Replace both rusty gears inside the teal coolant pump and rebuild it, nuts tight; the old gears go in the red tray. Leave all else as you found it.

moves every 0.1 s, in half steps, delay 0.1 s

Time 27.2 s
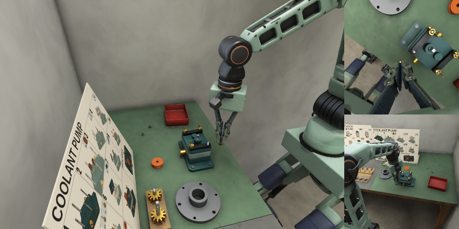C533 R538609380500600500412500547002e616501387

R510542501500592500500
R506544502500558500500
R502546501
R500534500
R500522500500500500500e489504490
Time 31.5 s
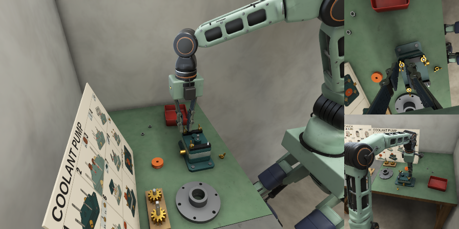C533 R508605393500600500597500522013e591511380

hold
hold
hold
hold
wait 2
R500500500499450502500
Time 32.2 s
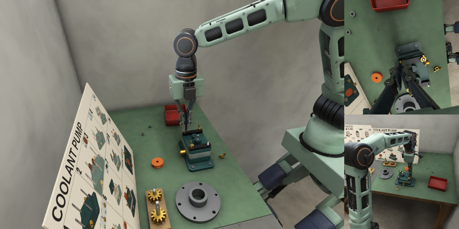C533 R508605393500600500598500522003e591511380

R500500500500400500500
R500500500500382500500
R500500500500382500500
R500500500500380500500
R500500500500390500510
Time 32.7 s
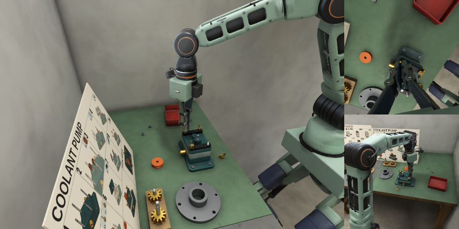C533 R508605393500600500560500580002e591510384

R500500500500432500506
hold
R498500499500496500500
R500498500
R500488500
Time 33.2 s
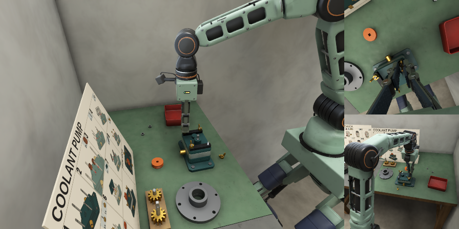C533 R508605393500600500500500600012e591510386

R502478501
R511482510
R519490518500500500488
R524496523
R517500523500504500500
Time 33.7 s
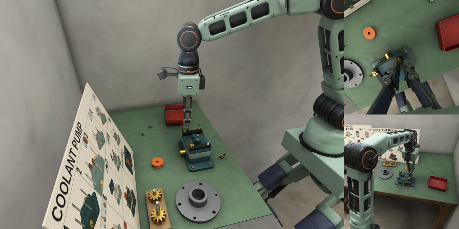C533 R510602395500600500500500600012e594509387

R482514519500516500500
R445526510500530500500
R439524480501536498500
R461508448500536500500
R502498435501536503500
